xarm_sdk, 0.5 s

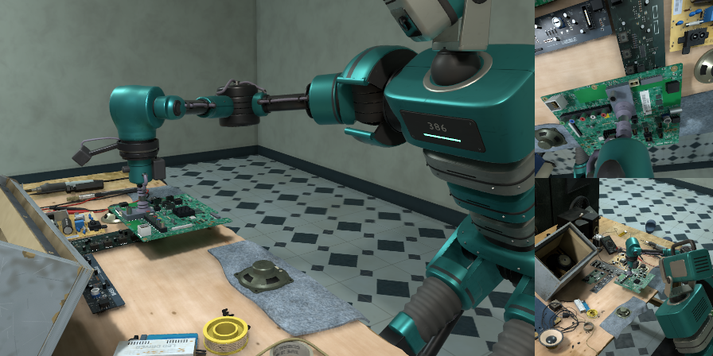R 521 -311 768, 1 0 -100, 4 -100 0, 0. Camera 730 459 1040, -50 -82 -27, -85 52 -1
arm.set_servo_cartesian([521.0, -311.1, 767.6, -179.9, -0.5, 2.3])
arm.set_gripper_position(0)

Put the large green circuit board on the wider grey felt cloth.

arm.set_servo_cartesian([463.7, -413.1, 764.5, -179.8, 0.1, 5.7])
